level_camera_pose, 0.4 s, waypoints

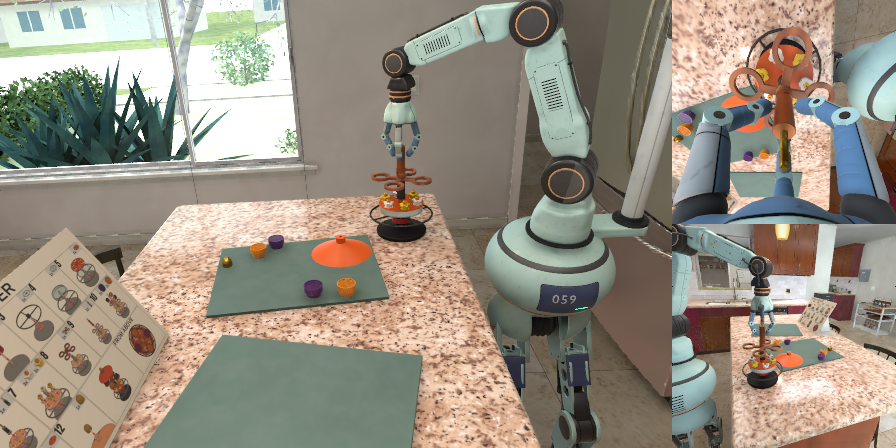R 159 425 1373, 0 100 1, 73 0 -69, 32, tips 0 -24 146, 21 12 146, -21 12 146. Base. Camera 1590, -3 42 91, 100 6 0
R540606593500600501573500431032t500500500i500500500m500500500 B500500500

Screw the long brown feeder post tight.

R540606593500600501572500431024t500504500i496498500m504498500
